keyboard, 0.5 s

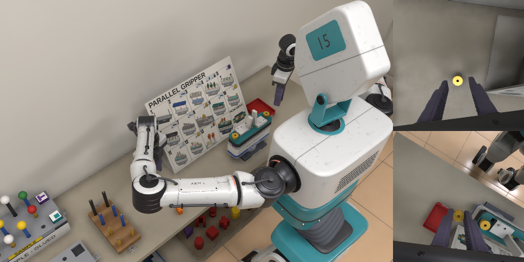R 320 1062 1130, 0 100 0, -45 0 -89, 24. L -161 1172 857, 0 100 1, 55 -1 83, 46. Base. Camera 2070, 0 74 67, 100 0 0

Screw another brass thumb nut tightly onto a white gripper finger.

R> a51 r39 s69 q20 x23
